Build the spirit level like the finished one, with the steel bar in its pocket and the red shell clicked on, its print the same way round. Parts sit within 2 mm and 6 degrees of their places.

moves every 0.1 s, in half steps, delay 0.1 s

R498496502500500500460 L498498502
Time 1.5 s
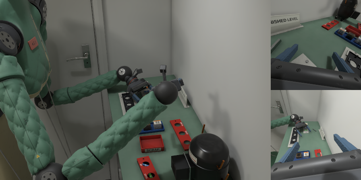C530 R523686578507537593594467506110e417716473 L506747649564542435429500430110e351762688

R493502505495508507460 L498492502
R486510508484522519460 L498480502
R482512511479530526460 L499458504
R482510509478534528460 L499432506
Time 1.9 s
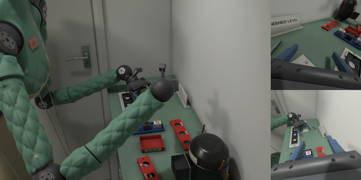C530 R521688579512545589597477498060e416714470 L506744649564542435429500430110e351762688

R484510509479534526474 L504408511498498498500
R486508508479536524500 L509390516498494498500
R486508508481538525500 L514380525497490495500
R487508506481540523500e516490501 L516376532494484491500
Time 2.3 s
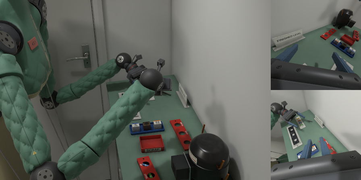C530 R518691580525563574596496471025e417706464 L508720653567540438432500427110e362762688

R489506506484540521500 L521378539492478488500
R486506508484542519500 L526378546490474488500
R487508506484542517500 L529384552490474486500e568494472
R487508506487544516500 L531386559489472484500e574490474
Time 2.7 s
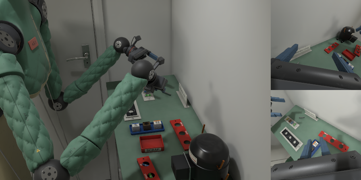C530 R516693581534574558584504446025e420705465 L513698661579531447444501417110e372762683

R486508508487546516500 L534390566489472484500
R486508510487546514500 L538392566489474486500
R486508508488546510500 L538398566490478486500e598476445
R486508508488546508500 L535412564492482488500e594472436
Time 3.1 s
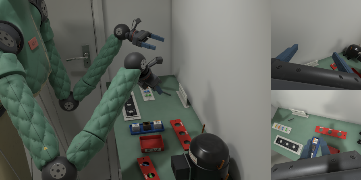C530 R514696582542582538561505421025e425706469 L521675674591518461461499408110e389760677

R482510509489548506500 L530422557494484491500e592468436
R480512508489548504500 L524438547495488493500e582468442
R482510509491536502500 L514458533e558476462
L505482515e527488487
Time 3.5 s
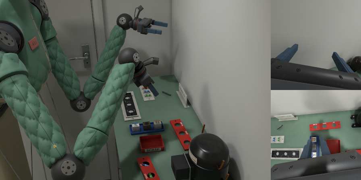C530 R511699584548586516530501405025e430710477 L528660685595511470470497405110e407754664

L499494506
hold
hold
hold
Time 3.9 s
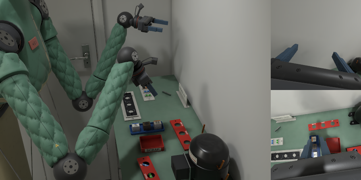C530 R510699584548587513527500404025e431710479 L528659686595511470470497405110e411752663

hold
R497496506 L497498506
hold
hold
R498496502
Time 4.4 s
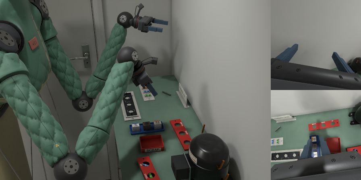C530 R510699584548587513527500404025e432711480 L528659686595511470470497405110e411752663

hold
R498498510
R494506542500502500500e530484512
R491514578e555464519
R488522604500502500500e567474545
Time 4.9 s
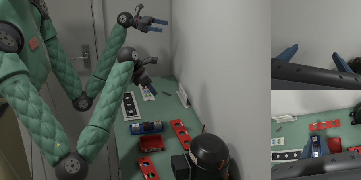C530 R510699587548587513527500404025e434709481 L528659686595511470470497405110e411752663

R487528620500502502500e573478563
R485532621500504502500e579466566
R485530621500504500500e576468574
R485536623502504500500e572470583
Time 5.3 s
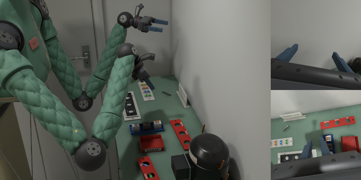C530 R508706611548587512524499403025e450702492 L528659687595511470470497405110e411752663

R485538619502504500500e570464583
R485542619500504500500e560478593
R486546615500504502500e553482596
R487554612502504502500e538494599
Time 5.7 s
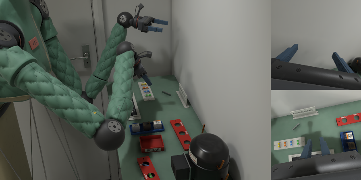C530 R505716641548587510521499402025e468695517 L528659686595511470470497405110e411752663

R488558606500504500500e531494593
R487566589500504500500e523496580
R490570573e508510567
R493570548e492528543
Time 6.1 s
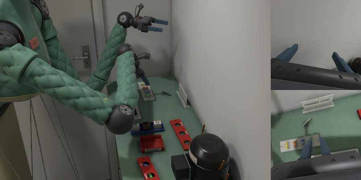C530 R503728661548587508518499402025e473694532 L528659687595511470470497405110e411752663

R493562525502500500500
R497538506
R498518500
hold
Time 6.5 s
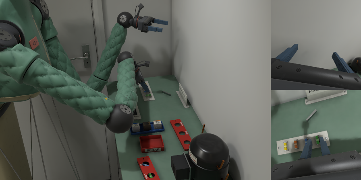C530 R502742668548587508517500401025e471699538 L528659687595511470470497405110e411752663

R496498499
hold
hold
hold
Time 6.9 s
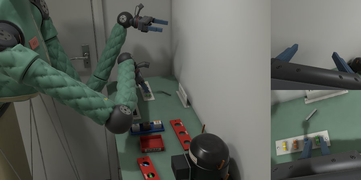C530 R502742668548587508517500401025e471700538 L528659687595511470470497405110e411752663

hold
R499496496
R497496493
hold
hold
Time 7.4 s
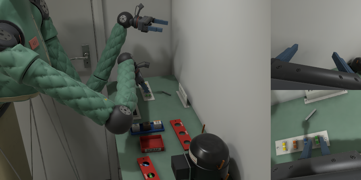C530 R502742667548587508517500401025e470700538 L528659687595511470470497405110e411752663

hold
R502514498500502500495
R508532500
R508532500
R506522499
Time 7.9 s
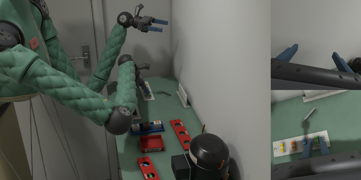C530 R503746667548588508516500401020e470701538 L528659687595511470470497405110e411752663

R502510498
R498502500
hold
R496498497500500500488
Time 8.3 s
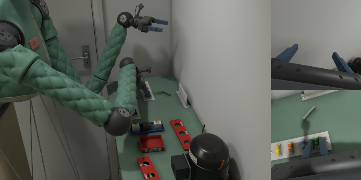C530 R504749667548587508516500401020e469702538 L528659687595511470470497405110e411752663

R498498498
hold
hold
R498496498500500500497
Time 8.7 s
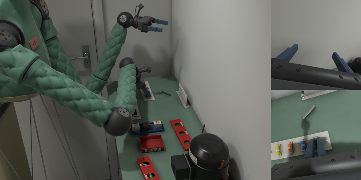C530 R504750667548588508516500401010e469702538 L528659687595511470470497405110e411752663

hold
hold
hold
R498486500
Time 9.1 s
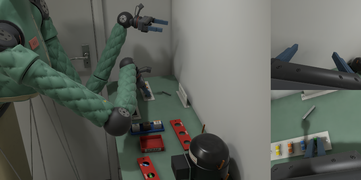C530 R504749667548588507516500401009e469702538 L528659687595511470470497405110e411752663

R494474497500496500500
R486456489501482504500
R475446481500462508500
R465456471500444508500
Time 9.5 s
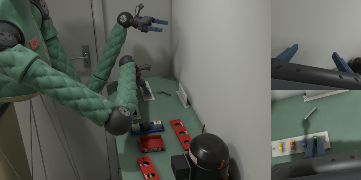C530 R503745667546588510522500402009e470700536 L528659687595511470470497405110e411752663

R457476467502434509500e506454418
R459486468505430507500
R459492470507428505500
R459496470510428502500
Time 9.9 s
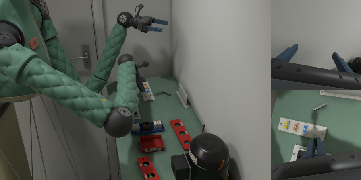C530 R494738660529590533569504427009e471688515 L528659687595511470470497405110e410752663

R461498472515430499500
R461500470519428496500e484464424
R459504470522430492500
R457508467525434488500
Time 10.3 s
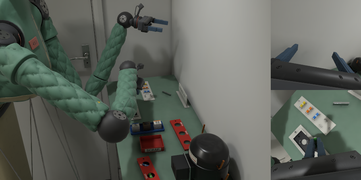C530 R486738654508585553596507473009e467681498 L528659687595511470470497405110e411752663

R456514465525438488500
R463522472520454490500
R475526483511474494500
R487518493505488497500
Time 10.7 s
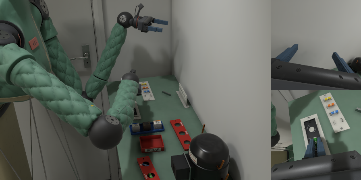C530 R478742647493576565599501510009e463680490 L528659686595511470470497405110e411752663

hold
hold
hold
hold
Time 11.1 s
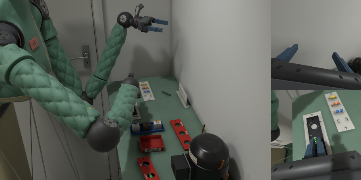C530 R477744646490575566599499516009e462681488 L528659686595511470470497405110e411752663

hold
R497500504
R497500506500498500500
hold
R498498502500500500500
hold
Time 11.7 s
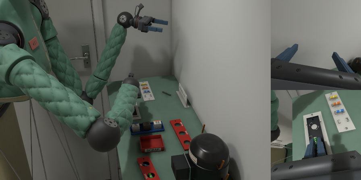C530 R477744647490574566599500516009e462681489 L528659686595511470470497405110e411752663

hold
R498502502
R498508500
R498510500
R498508502
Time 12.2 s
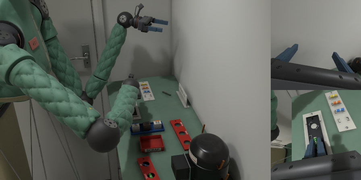C530 R477746647490574566599500516009e462682489 L528659686595511470470497405110e411752663

R498504500498500500500
R498500498494500499500
R498500500482500497500e524480523
R498504502473500495500
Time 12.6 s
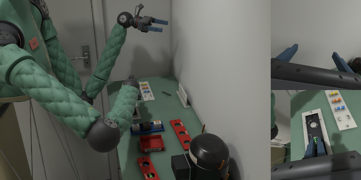C530 R477747646490577563599500516009e462682489 L528659686595511470470497405110e411752663

R499504504473500495500
R497502506478500498500
R497500504486500497500
hold
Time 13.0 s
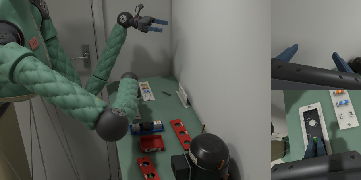C530 R477748647492587549599500516010e469677497 L528659687595511470470497405110e410752663

hold
hold
R498498500500500500508
hold
